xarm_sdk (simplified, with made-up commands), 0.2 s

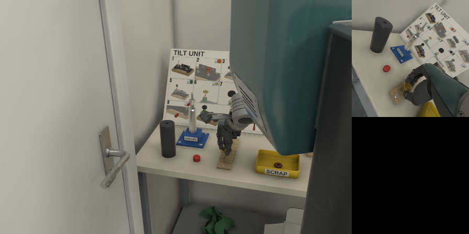R 503 -1 58, 4 1 -100, 100 0 4, 18, tips 15 28 124, 24 61 126, 6 61 125, -10 41 57, -22 41 52. Base. Camera -420 279 666, 88 -12 -46, -16 -99 -4
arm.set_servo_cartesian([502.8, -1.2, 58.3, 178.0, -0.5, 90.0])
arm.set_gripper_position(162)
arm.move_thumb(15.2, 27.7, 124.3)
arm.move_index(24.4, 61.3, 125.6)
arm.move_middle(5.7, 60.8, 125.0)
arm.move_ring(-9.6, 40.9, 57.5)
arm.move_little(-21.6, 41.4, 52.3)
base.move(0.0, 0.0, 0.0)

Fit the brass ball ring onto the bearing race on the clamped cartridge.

arm.set_servo_cartesian([517.5, 3.8, 102.9, 178.1, -0.4, 90.0])
arm.set_gripper_position(32)
arm.move_thumb(16.1, 37.9, 122.2)
arm.move_index(23.1, 54.4, 123.5)
arm.move_middle(5.6, 56.5, 123.4)
arm.move_ring(-10.6, 41.9, 56.5)
arm.move_little(-21.4, 41.6, 51.5)
base.move(-0.2, -0.1, 0.0)
